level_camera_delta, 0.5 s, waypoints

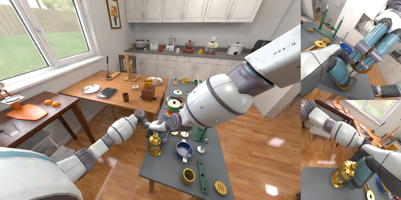R 36 574 377, -1 100 0, -71 0 70, 72, tips 19 10 153, 30 104 155, 6 101 155. L 40 649 375, 6 40 -91, -100 0 -6, 48, tips 21 -20 153, 30 -88 154, 6 -90 154. Base. Camera 701, 0 59 81, 100 0 0

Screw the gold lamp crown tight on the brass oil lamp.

R504501500501570499484t505518499i499492500m500496500 L502500500500500500485t502469493i499519495m499511497 B500499499
